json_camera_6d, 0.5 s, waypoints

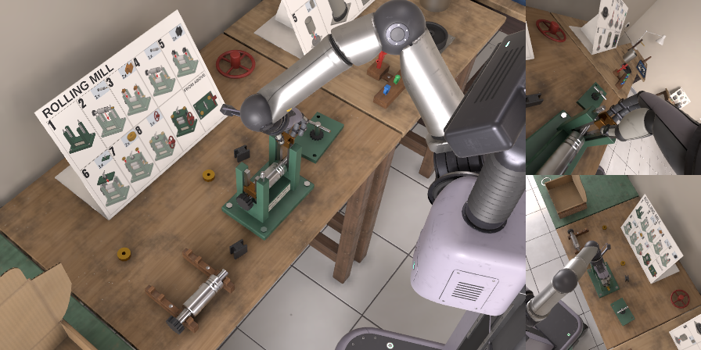R 45 -84 1376, 1 57 82, 62 -64 44, 15, tips 10 29 106, 18 57 107, 2 57 107, -11 70 102. Base. Camera 1241, 0 -59 -81
{"arm": {"position": [0.045, -0.084, 1.376], "rotation": [-0.781, -0.507, 0.366, 0.625, -0.643, 0.442], "gripper": 0.015, "thumb": [0.010, 0.029, 0.106], "index": [0.018, 0.057, 0.107], "middle": [0.002, 0.057, 0.107], "ring": [-0.011, 0.070, 0.102]}, "base": [0.000, 0.000, 0.000]}

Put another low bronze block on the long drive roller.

{"arm": {"position": [0.045, -0.057, 1.413], "rotation": [-0.783, -0.502, 0.367, 0.622, -0.633, 0.461], "gripper": 0.001, "thumb": [0.011, 0.048, 0.099], "index": [0.018, 0.050, 0.105], "middle": [0.003, 0.049, 0.104], "ring": [-0.011, 0.070, 0.102]}, "base": [-0.001, 0.000, 0.000]}
